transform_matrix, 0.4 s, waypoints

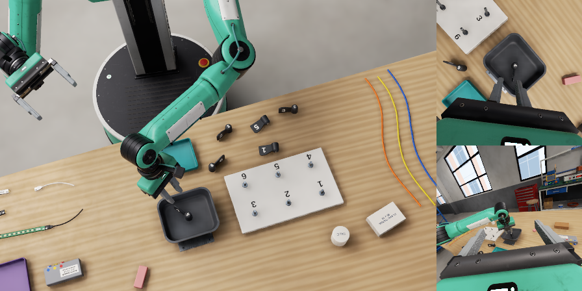R 550 -187 329, 77 63 -7, 62 -78 -10, 110. L 763 66 102, 24 27 -93, 74 -68 -1, 27. Camera 1344 182 1599, -43 1 -90, 14 99 -5
right matrix: 0.117 0.624 0.773 0.550 -0.030 -0.775 0.631 -0.187 0.993 -0.097 -0.072 0.329; gripper: 0.110
left matrix: 0.632 0.737 0.240 0.763 0.684 -0.676 0.275 0.066 0.365 -0.009 -0.931 0.102; gripper: 0.027

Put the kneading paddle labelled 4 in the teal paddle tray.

right matrix: 0.116 0.624 0.772 0.550 -0.030 -0.775 0.631 -0.188 0.993 -0.096 -0.071 0.329
left matrix: 0.635 0.733 0.245 0.766 0.682 -0.680 0.267 0.064 0.362 -0.003 -0.932 0.096
